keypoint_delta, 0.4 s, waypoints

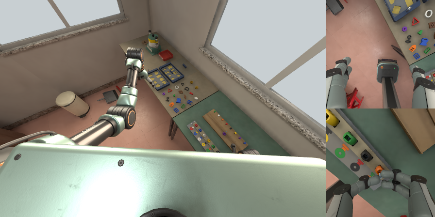R 416 812 38, 0 100 0, 99 0 -10, 0, tips 0 -9 129, 12 8 130, -12 8 130. L -138 591 489, 0 100 0, 100 0 -5, 126, tips 0 75 145, 12 -74 147, -12 -74 147. Base. Camera 853, 0 88 47, 100 0 0

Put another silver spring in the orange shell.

R500509500504500500495500501t500501500i500499500m500500500 L500500500500500500500500500 B500500500
